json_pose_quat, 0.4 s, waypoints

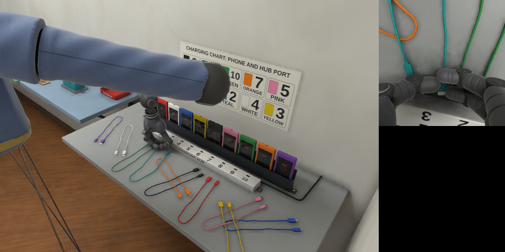R 664 -91 860, 13 -3 -99, -28 96 -7, 1, tips 0 -14 158, 15 2 157, -15 16 162. Base. Camera 39 -950 1661, 58 61 -54, 73 -69 1
{"arm": {"position": [0.664, -0.091, 0.860], "rotation": [0.062, -0.141, 0.988, -0.026], "gripper": 0.001, "thumb": [0.000, -0.014, 0.158], "index": [0.015, 0.002, 0.157], "middle": [-0.015, 0.016, 0.162]}, "base": [0.000, 0.000, 0.000]}

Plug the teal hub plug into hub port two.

{"arm": {"position": [0.664, -0.089, 0.859], "rotation": [0.063, -0.145, 0.987, -0.026], "gripper": 0.000, "thumb": [0.000, -0.006, 0.154], "index": [0.015, 0.003, 0.156], "middle": [-0.015, 0.004, 0.156]}, "base": [0.001, 0.000, 0.001]}
